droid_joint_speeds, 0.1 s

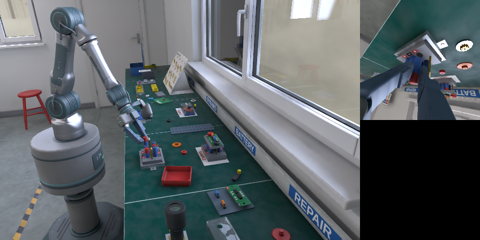R joints 14 12 145 -136 22 158, 463 -172 85, 53 -40 -75, 63 78 3, 16. Torso joints 64. Base. Camera 695 -1233 629, -6 92 -39, 100 5 -5

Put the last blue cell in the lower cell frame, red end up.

[0.00, 0.00, 0.00, 0.00, 0.00, 0.00, 0.91, 0.000, 0.000, 0.000, 0.00]
